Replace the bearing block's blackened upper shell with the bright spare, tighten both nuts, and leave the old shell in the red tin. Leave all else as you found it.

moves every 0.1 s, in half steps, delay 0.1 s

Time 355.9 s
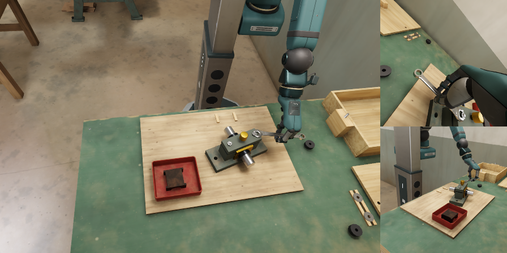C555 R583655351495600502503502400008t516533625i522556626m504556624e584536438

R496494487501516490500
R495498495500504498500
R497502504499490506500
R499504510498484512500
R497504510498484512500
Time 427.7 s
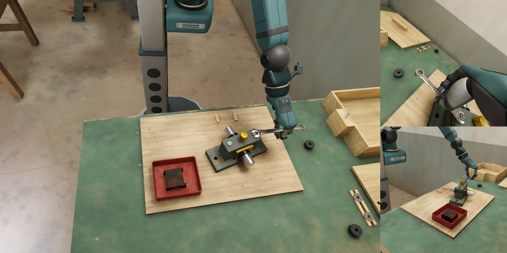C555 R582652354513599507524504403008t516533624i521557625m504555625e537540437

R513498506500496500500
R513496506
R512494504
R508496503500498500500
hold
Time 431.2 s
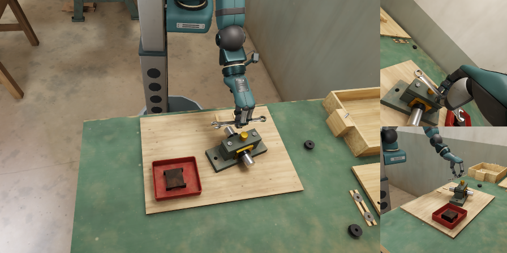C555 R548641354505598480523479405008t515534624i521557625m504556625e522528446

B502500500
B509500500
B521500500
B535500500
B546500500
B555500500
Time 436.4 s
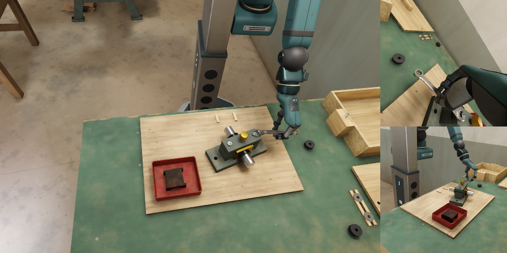C555 R583657356485599496523500403008t515534624i521557625m504556624e580535439

R498492490503514490500
R496498499500498502500
R493506509496484514500
R493504505497490510500
R495498495500504498500
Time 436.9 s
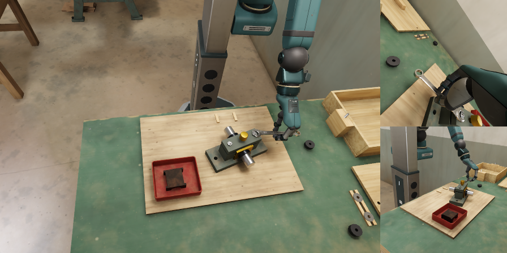C555 R582657355486599498520501402008t515533624i521557625m504556624e579535438

hold
R499498496500504498500
R500498500
hold
hold
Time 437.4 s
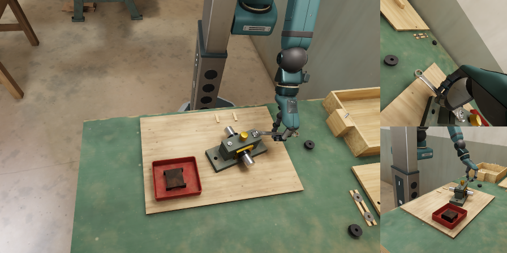C555 R582656354487599498518500402008t515533624i521557625m504556624e579535438

hold
R502500500
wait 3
R500496500503508494500
R498494500504516488500
R496490497504524484500
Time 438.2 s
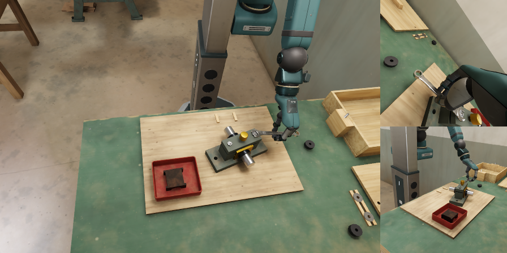C555 R582656354490599499515501401008t515533624i521557625m504556624e579535438

R496490497507528483500
R497488495507528481500
R495486493507528483500
R495486491506526485500i499493498
R496488489506524487500
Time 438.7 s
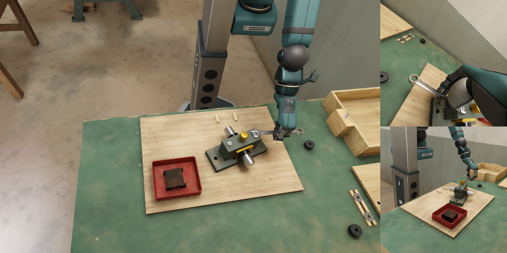C555 R582653353506600505492506401009t512533624i521555624m504557625e578535439

R494492485503518490500
R495494483499512494500t504520493i500496498
R495496479497508495500
R495498479
R495500479496502499500
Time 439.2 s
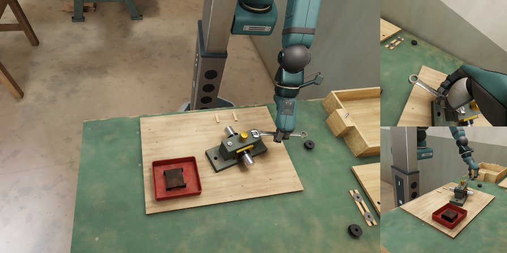C555 R582652349514599505480508402009t513532624i521555624m504556624e577535438

R495500481496502499500
hold
hold
hold
R497498491498500500500
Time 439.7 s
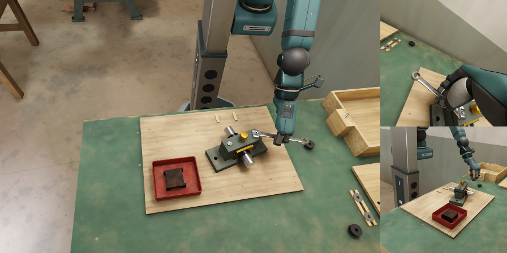C555 R581652347515599504479507403009t514532624i521555624m504555624e577537437

R496500487496502499500t502521493m500493497
R494500485
R494500485
R494498485496500501500
R494498487
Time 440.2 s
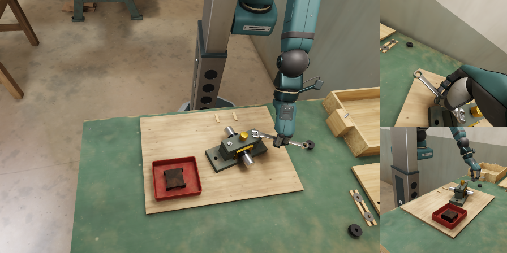C555 R580652345515599502478506403008t516532625i521556624m504554624e577537436

hold
hold
hold
R500498500500500500500
R501498504
R505498505502498500500t499521492i499493498m501495498
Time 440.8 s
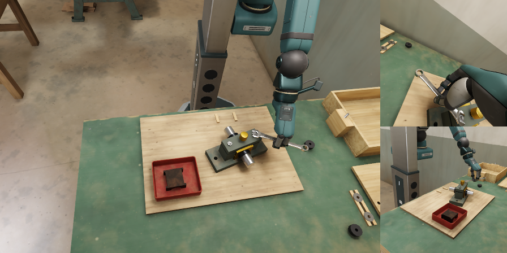C555 R580652344515599501477504403008t517532625i521556625m504554624e577538436

R508500503
R510500500500498500500
R512500498500498500500i500491497m501492496
R516498498500496500500
R518498499
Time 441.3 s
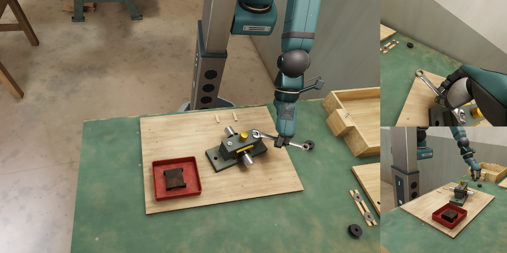C555 R581652345515599502478505403008t515534624i521558625m504556625e577537436

R519496497498496500500
R519496497
hold
R504498501500498500500
hold
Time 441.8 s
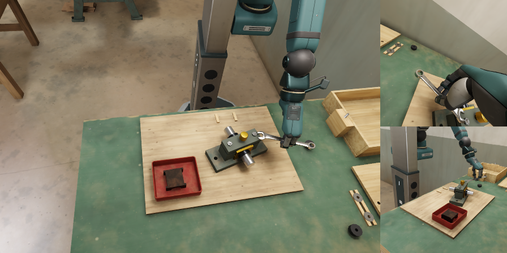C555 R585651344515599502481505402008t515534624i522558626m505556625e579537436

hold
R500494500
R500488500
R500478500
R502474502
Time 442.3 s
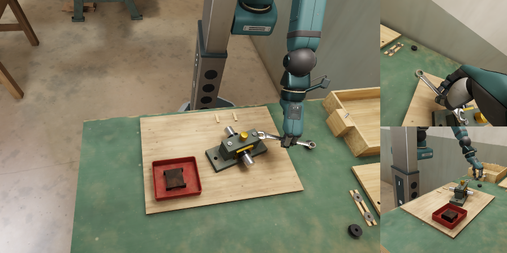C555 R585650344515599502481505402008t515534624i522558626m505556625e579537437

R517474509498494502500
R535478520493488503500
R558484529491480505500t502518493i499490496
R573490538489476506500
R583492541487472506500
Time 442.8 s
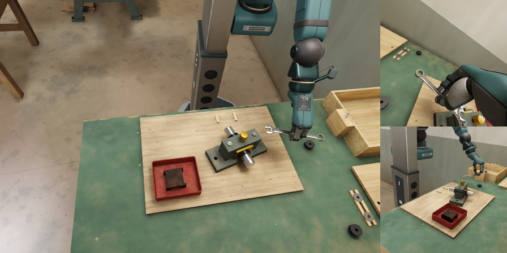C555 R592644348513599499489500401008t515534624i522558625m505556625e581532442

R588492544487470506500
R590492546485470506500
R590492546485470506500
R586494544485470506500
R583494541487472506500
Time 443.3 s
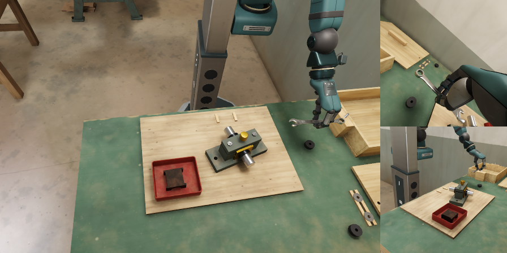C555 R613642359508599489515488402008t515534624i521558625m505556625e588528449

R573496538489476504500
R560496531491482503500
R536496518494490501500
R515498506498496500500
hold
